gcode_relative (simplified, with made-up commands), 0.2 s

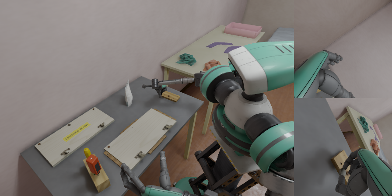R 177 -697 53, -26 5 -97, -43 -90 7, 8, tips 18 30 106, 18 61 108, 6 43 69, -10 41 62, -22 41 55. L 488 173 507, 14 -99 8, -99 -14 1, 96, tips 15 12 123, 21 -106 124, 4 -106 125, -13 -107 122, -28 -104 102. Base. Camera 530 468 970, -15 -77 -61, -98 21 -3

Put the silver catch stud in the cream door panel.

T1 G91 G1 X24.9 Y23.6 Z3.6 A0.2 B0.3 C8.4 S4.8
